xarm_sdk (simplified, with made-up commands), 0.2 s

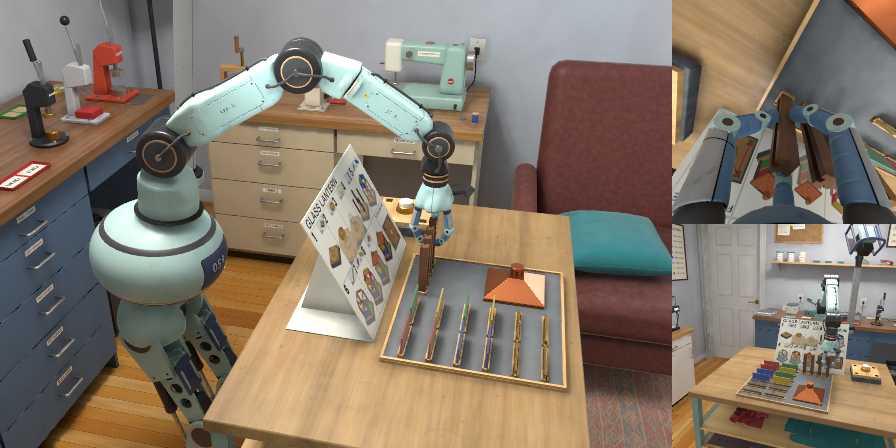R 605 91 939, 0 1 -100, 0 -100 -1, 15, tips 0 -15 144, 15 7 145, -14 7 145. Base. Camera 742 -1400 1780, -21 85 -48, 97 24 0
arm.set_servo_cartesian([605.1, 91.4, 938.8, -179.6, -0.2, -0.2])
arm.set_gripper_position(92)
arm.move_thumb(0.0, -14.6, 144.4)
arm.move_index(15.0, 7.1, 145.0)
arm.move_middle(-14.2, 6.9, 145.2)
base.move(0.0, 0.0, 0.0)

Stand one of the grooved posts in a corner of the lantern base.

arm.set_servo_cartesian([605.0, 92.1, 946.4, -179.6, -0.3, -0.2])
arm.set_gripper_position(4)
arm.move_thumb(0.0, -9.2, 141.8)
arm.move_index(4.1, 2.5, 139.2)
arm.move_middle(-2.3, 1.4, 139.1)
